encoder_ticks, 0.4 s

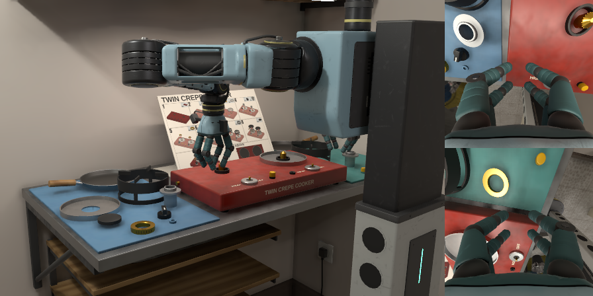R joints 42 89 -59 139 -103 79 41, 313 -294 110, 0 2 -100, -99 -17 -1, 30, tips 19 -23 131, 19 23 131, -19 23 131, -19 -23 131. L joints 94 64 -106 133 -97 79 -15, 347 198 126, 0 -1 -100, 10 -100 1, 20, tips 18 18 131, 19 -18 131, -19 -18 131, -19 17 131. Torso joints 715. Base. Camera -664 938 464, 77 -59 -23, -60 -80 1
2526,3064,1382,3630,881,2944,2513,30,19,-23,131,19,23,131,-19,23,131,-19,-23,131,3119,2777,838,3566,940,2949,1882,20,18,18,131,19,-18,131,-19,-18,131,-19,17,131,715,0,0,2048

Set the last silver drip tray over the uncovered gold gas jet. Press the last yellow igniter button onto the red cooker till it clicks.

2468,3216,1315,3593,882,2778,2374,30,19,-23,131,19,23,131,-19,23,131,-19,-23,131,3115,2942,846,3437,957,2954,1608,20,18,18,131,19,-18,131,-19,-18,131,-19,17,131,715,0,0,2048
